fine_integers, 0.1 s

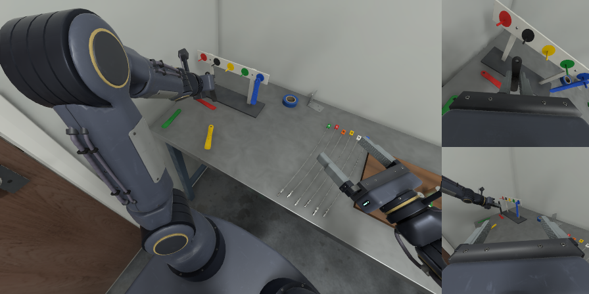R 376 -61 222, 56 83 -7, 83 -56 -5, 110. L 508 399 116, 81 13 -58, 36 -88 31, 16. Camera 31 39 579, 48 31 -82, 54 -84 0
37586,-6063,22160,-17077,-8565,-15532,11000,50833,39904,11553,25973,7324,13853,1599

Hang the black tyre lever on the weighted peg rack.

37587,-6055,22148,-17069,-8567,-15540,11000,51576,41010,11900,26188,5117,14958,0
